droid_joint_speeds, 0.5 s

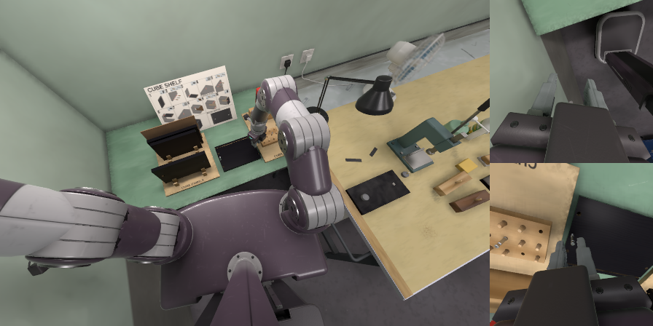R joints -4 59 29 73 0 19 146, 486 -160 872, 2 0 -100, -61 79 -1, 20. L joints 75 10 8 138 -1 24 -90, 125 435 1124, -1 0 -100, -26 -96 0, 45. Torso joints 860. Base. Camera 1 -9 1713, 41 -8 -91, -18 -98 0

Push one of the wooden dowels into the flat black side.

[0.19, 0.09, -0.16, -0.20, 0.00, 0.28, -0.76, 0.85, 0.00, 0.00, 0.00, 0.00, 0.00, 0.00, 0.00, 0.52, 0.000, 0.000, 0.000, 0.000]
